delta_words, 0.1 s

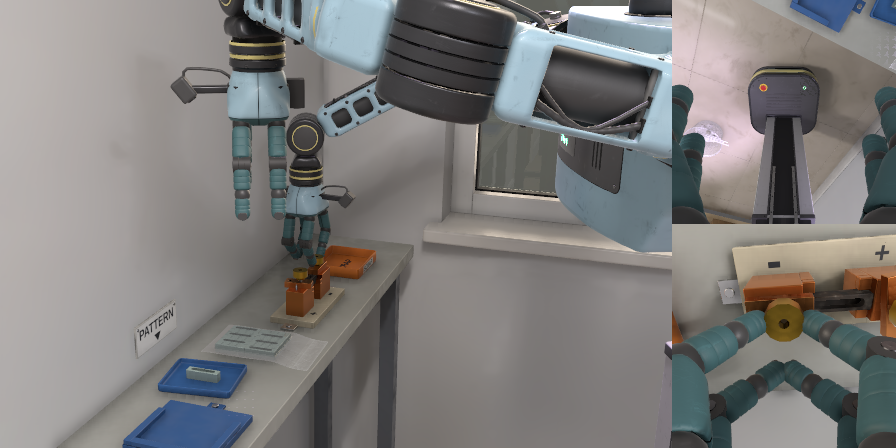R -50 533 1492, 0 100 0, -39 0 -92, 18, tips 19 -17 130, 19 17 130, -19 5 127, -19 -5 126. L -81 258 933, 0 100 0, -8 0 100, 112, tips 19 66 131, 19 -66 131, -19 -66 131, -19 66 131. Base. Camera 618, 0 30 95, 100 -1 0

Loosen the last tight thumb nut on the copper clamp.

R up 1 near 14 ccw 41 close 15t500519492i500471485m500484491r500516491 L right 1 tipaway 0 B500500500
